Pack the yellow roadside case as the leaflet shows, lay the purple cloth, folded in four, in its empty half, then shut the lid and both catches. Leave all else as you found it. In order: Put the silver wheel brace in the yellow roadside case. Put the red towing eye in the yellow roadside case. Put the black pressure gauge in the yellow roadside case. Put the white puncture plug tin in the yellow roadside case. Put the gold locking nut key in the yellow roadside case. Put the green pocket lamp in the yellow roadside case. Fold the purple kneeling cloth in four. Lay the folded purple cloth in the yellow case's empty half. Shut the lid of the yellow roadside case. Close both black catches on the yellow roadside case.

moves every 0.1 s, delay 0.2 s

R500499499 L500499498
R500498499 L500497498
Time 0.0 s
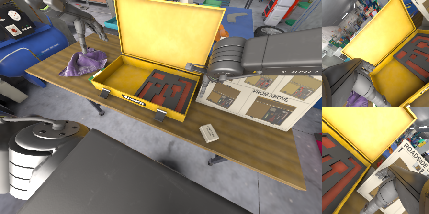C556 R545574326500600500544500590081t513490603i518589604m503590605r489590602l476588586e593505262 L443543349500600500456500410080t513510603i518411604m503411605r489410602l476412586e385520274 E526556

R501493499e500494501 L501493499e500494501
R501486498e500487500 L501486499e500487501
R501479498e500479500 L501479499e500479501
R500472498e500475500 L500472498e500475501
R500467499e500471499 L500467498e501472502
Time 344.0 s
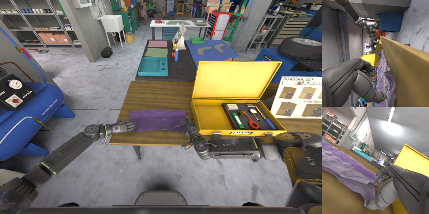C548 R539643338480583553502447585055t513508604i517576604m504575604r489570603l476571592e607578278 L454640339538565566409538515050t513492604i517429605m504430605r489430603l476427592e391598249 E500548

R502497496i500497501m500497501 L502500483
R505497489i500496501m500496501 L501501479
R507495483499499499500i500496501m500496501 L500501477
R509492479497498498500i500496501e513489491 L500499476499500501500
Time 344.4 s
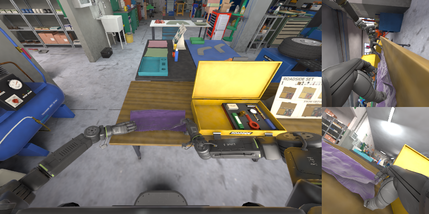C548 R539643338480583553502447585055t513508605i518575604m504574604r489571602l476573592e608578278 L455640336538565566409538515050t513492605i517429605m504430605r489429603l476427592e390597247 E500548

R509487485493495495500e515479494 L501493481495500503500
R506480498487491492500i500499500e514467500 L501482490490500506500
R503473512481485487500e509454509 L503469502482500509500
R500466524476481484500 L504456513475499513500
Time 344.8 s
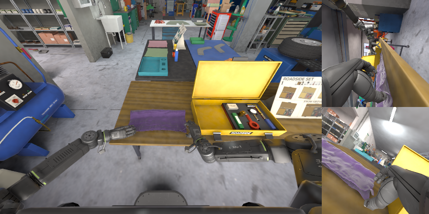C548 R541640333481585550499449586050t513508605i518571605m503571605r489571602l476573592e612575275 L455640329537566565408537514050t513492605i517429605m504430605r489429603l476427592e387595242 E500548

R494463527474477483500 L510454526473497516500
R487464527475473483500 L520460539474495518500
R476470522480468486500e470445535 L532474549480493516500
R465480517486464489500e466463533 L542489554487493513500
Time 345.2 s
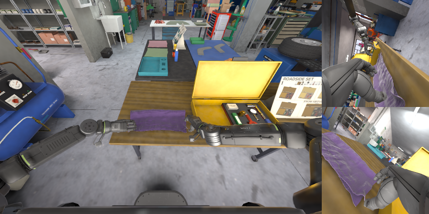C548 R542632338489596525476473593050t513508605i518571605m503570605r489571602l476572592e613558280 L457629331528583548404528507050t513492605i517429605m504430605r489429603l476427592e382581255 E500548

R455491510492461493500e462479532 L548500555492493511500
R448499505496459496500e457489533 L552506555495494509500
R445504503498458498500e454497532 L552507553497495508500
R443506502499458499500e459517527 L551508551497495507500
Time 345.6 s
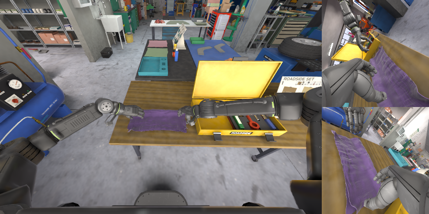C548 R533625343499600503439497580050t513508605i518571605m503570605r489571602l476572592e603543290 L468624347511594532401512496050t513492605i517429605m504430605r489429603l476427592e394581276 E500548

R444507501500460500500 L545508544498496507500
R448506499500462501500 L536506534499496505500
R456506497500467501500 L525504521499497503500
R466504497499474501500 L514502510
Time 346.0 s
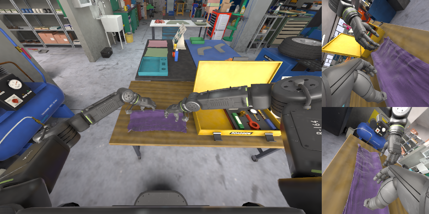C548 R515627344501600501410501544050t513508605i518571605m503570605r489571602l476573592e590546300 L483628364500596528400503491050t513492605i517429605m504430605r489429603l476427592e415582293 E500548

R477502497500483501500 L506501503
L501500500501500500500
hold
L501499499
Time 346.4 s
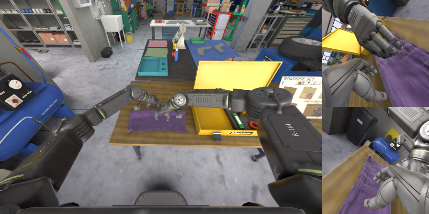C548 R502629344500600500401500514050t513508605i518571605m503570605r489571602l476572592e581556303 L489629369497596527401500488050t513492605i517429605m504430605r489429603l476427592e424581297 E500548

hold
R500500499500500500500
hold
hold
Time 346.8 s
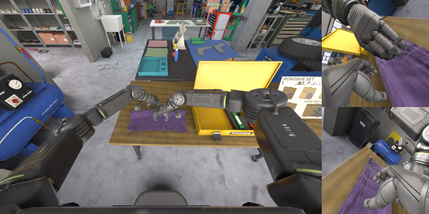C548 R501629344500600500401500511050t513508605i518571605m503570605r489571602l476573592e580557303 L489629370497596527401500488050t513492605i517429605m504430605r489429603l476427592e424581297 E500548

R497506499500499501500t500498500i500503500m500503500r500503500l500503499 L503507500499501499500t500502500i500498500m500497500r500497500l500498499
R493515499 L507515503499503499500
R488527500500498502500i500502500m500502500 L513527507498505498500
R484536500501498503500l501500500e479530501 L516535509498506497500l501500500
R486536500501498503500e480531499 L515536507498505497500
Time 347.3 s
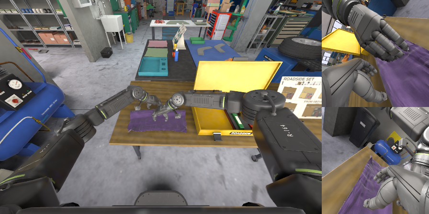C548 R500631344499600500401499510054t513506605i518573605m503573605r489573602l476575591e579559303 L490631370498596527401500489053t513494605i517428605m504428605r489427603l476426592e426582298 E500548

R490532500501498503500e483527498 L511532504499504498500
R494526499 L506526501
R497521499 L503521499
R499513499 L500513499
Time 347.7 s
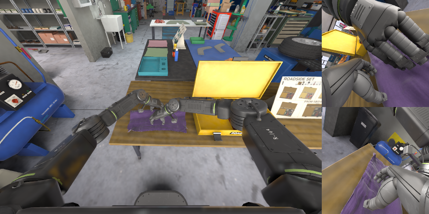C548 R496642345496600500400496508055t513506605i518573605m503573605r489574602l477575591e573568303 L495642373502597524400503495054t513494605i517427605m504427605r489427603l477426592e437585299 E500548

R500507499 L500507498
hold
Rt500502500i500497500m500497500r500498500l500497500 Lt500498500i500504500m500503500r500502500l500503500
Rt500504500i500494500m500495500r500496500l500494500 Lt501495500i500506500m500505500r500505500l500505500
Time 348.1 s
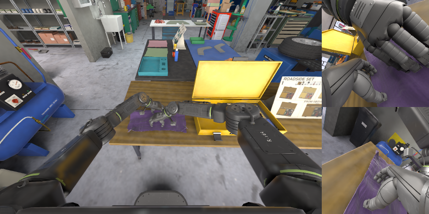C548 R495647345495600500400495507055t513506605i518573605m503573605r489574602l477575591e571572303 L496647373502597524400503496054t512494605i517427605m504427605r489427603l477426592e442586299 E500548

Rt500505500m500495500r500495500 Ll499505500
Ri500495500m500495500r500495500l499495500 Li500505500m500505500r500505500l499505500
Rt500505500i500495500m500495500r500495500l500495500 Lt501495500i500505500m500505500r500505500l500505500
Ri500495500m500495500r500495500l500495500 Lt501495500i501505500m500505500r500505500l500505500
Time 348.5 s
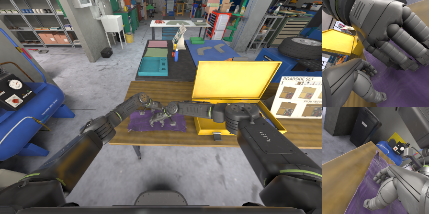C548 R495647345496600501400496507049t513506604i518568605m503569605r489570602l477569592e571572303 L496647374502597525400503496049t512493604i517432605m504431605r489431603l477431592e442586299 E500548

Rt500505500i500495500m500495500r500495500l500495500 Lt501495500i501505500m500505500r500505500l500505500
Rt500505500i500495500m500495500r500494500l500495500 Lt501495500i500504500m500505500r500506500l500505500
Rt500506500i500495500m500495500r500494500l500495500 Lt501495500i500505500m500505500r500506500l500505500
Rt500506500i500495500m500495500r500494500l500495500 Lt501495500m500505500r500506500l500505500
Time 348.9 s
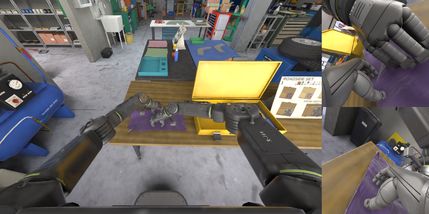C548 R495647345496600501400496507042t513508604i518562605m504563605r489564603l477563592e571572303 L496647374502597525400503496041t512490604i518436605m504436605r489436603l477437592e442586299 E500548

Rt500506500i500495500m500495500r500494500l500495500 L499501499t501495500i500505500m500506500r500506499l500505500
Rt500506500i500495500m500495500r500494500l500495500 Lt501494500i500504500m500506500r500506499l500505500
Rt500506500i500495500m500495500r500494500l500495500 Lt501494500i500505500m500506500r500506500l500505500
Rt500507500i500495500m500495500r500494500l500495500 Lt501494500i500505500m500506499l500505500
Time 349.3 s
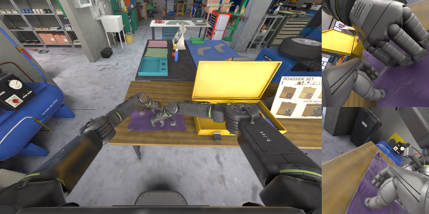C548 R495647345496600501400496507033t512510604i518556605m504556605r489556603l477557592e571572303 L496647374502597525400503496033t512487604i517441605m504442606r489444602l476443592e442586299 E500548

Rt500507500i500495500m500495500r500494500l500495500 Lt501494500i500505500m500506499r500505500l500505500
Rt500507500i500495500m500495500r500494499l500495500 Lt501494500i500505500m500506500r500506500l501505500
Rt501507500i500495500m500495500r500493499l500495500 Lt501493500i501505500r500506500l501505500
Rt501508500i500494500m500495500r500494500l500495500 Lt501492500i501505500m499505500r500506500l500505500
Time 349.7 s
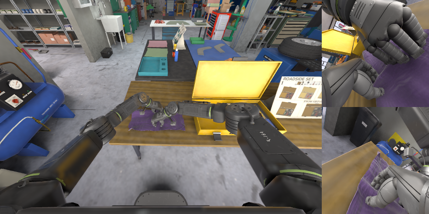C548 R495647345496600501400496507023t512514604i518550605m504550605r489549603l477550592e571572303 L495647374502597525400503496022t512482605i517446605m504448605r489450602l476450592e442586299 E500548

Rt501508500i500494500m500495500r500495500l500495500 Lt501492499i500505500m499506499r500506500l500505500
Rt500509500i500494499m500494500r500495500l501495500 Lt500492499i500505500m500506499r500506500l500505500
Rt500504500i500493498m500494500l501496500 Lt500492499i500506500m500506499l500504500
Rt501509499m500497499 Li500506500m500506500
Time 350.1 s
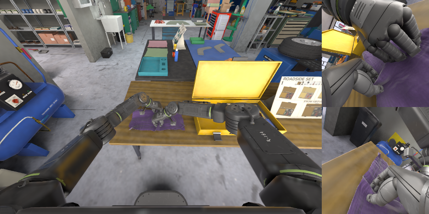C548 R495647345496600501400496507013t512519605i518545606m504544606r489542603l476544592e571572303 L496647374502597525400503496011t512476605i518452606m503453606r489458603l477456592e442586299 E500548

Rt501517496i499492497m500496497 Lt500493499i500502499m500507499
Rt502524493i498489495m500494496 Lt500493498i500505498m501503498
Rt502524493i498488495 Lt501485496i500508497m501505497
Rm501494497 Lt502478493i499511496m501507497
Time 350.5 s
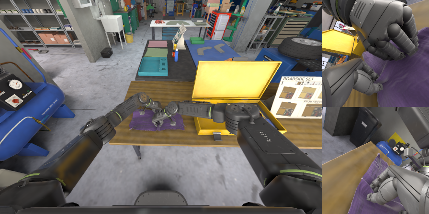C548 R495647346495600501400495507008t512521605i518541605m503541606r489539602l477540592e571572303 L496647374502597525400504496003t513473605i517457606m503458607r489462603l476460592e442586299 E500548

Lt502477492m501507497
Rt502520493m502494497 Li498510496
R500502498m501493497 Li499511495m501507496
hold
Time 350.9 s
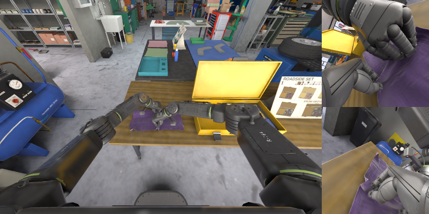C548 R495647346495600501400495507001t513526604i518539604m503540605r489539602l477540592e571573303 L496647374502597525400503496001t513472605i518458605m503458606r489462602l476460592e442586299 E500548

L499501499
Lt501477491m500508496
Li495509496
hold
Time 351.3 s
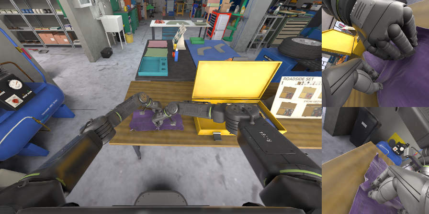C548 R495647345495600501400495507000t513526604i518539604m502540605r489538602l477540592e571572303 L496647374502597525400503496001t513472605i522460605m504458606r489462602l476460592e442586299 E500548

hold
Li498511495
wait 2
R500501498
hold
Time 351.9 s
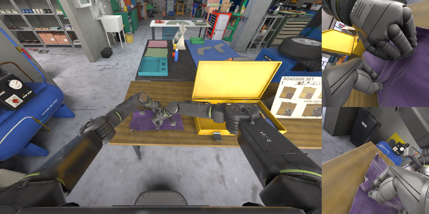C548 R495647345495600501400495507000t513526604i518539604m502540605r489538602l477540592e571572303 L496647374502597525400503496001t513472605i519459605m505458606r489462602l476460592e442586299 E500548

hold
hold
hold
Rt502521493
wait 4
R500495498 L500494499
R500488498 L500488499
R500481499 L500481499
R501477499 L499477498
R500477498 L499476498
R500478498 L499477498
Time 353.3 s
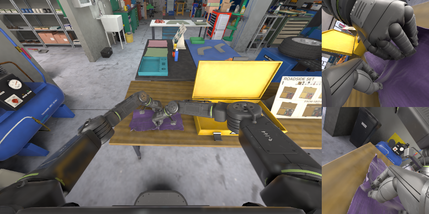C548 R495645345495600501400495507000t513527605i518539605m502540606r489538602l477540592e572570303 L496645373502597524400503496001t513472605i519459605m505458606r489462602l476460592e440586299 E500548

R500485498 L500484498e495491504
Le499494504
hold
hold
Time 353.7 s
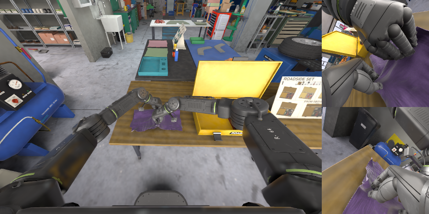C548 R495638345495600501400495507000t513527605i518539605m502540606r489538602l477540592e575566304 L496638373502597525400503496001t513472605i519459605m505458606r489462602l476460592e437584300 E500548

hold
R500493499 L499496499
R500488499 L499494499
R500482499e502487502 L500491499
